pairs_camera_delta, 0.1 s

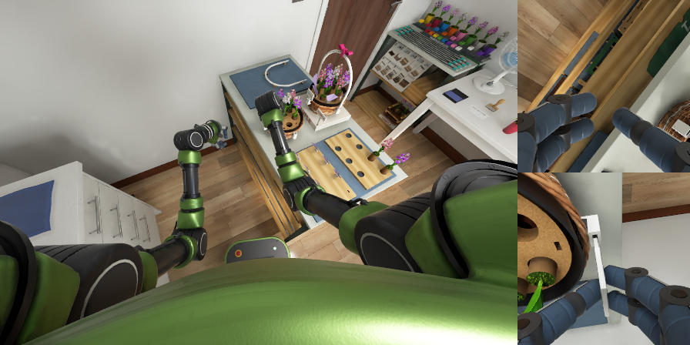R 33 -281 861, -28 -2 96, -90 35 -26, 0, tips 0 -9 145, 12 7 147, -12 8 146. L -163 -153 806, 20 9 98, 43 -90 -1, 13, tips 0 16 145, 12 -14 146, -12 -15 146. Base. Camera 804, 0 -45 -89

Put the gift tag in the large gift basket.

R: position x=+1 y=+0 z=+2 thumb thumb_x=+0 thumb_y=+8 thumb_z=-3 index index_x=+0 index_y=-7 index_z=-3 middle middle_x=+0 middle_y=-7 middle_z=-3 | L: position x=+0 y=+0 z=+0 grip=+1 thumb thumb_x=+0 thumb_y=+1 thumb_z=+0 index index_x=+0 index_y=+0 index_z=+0 middle middle_x=+0 middle_y=+0 middle_z=+0 | base forward=+0 left=+0 turn_left=+0.0
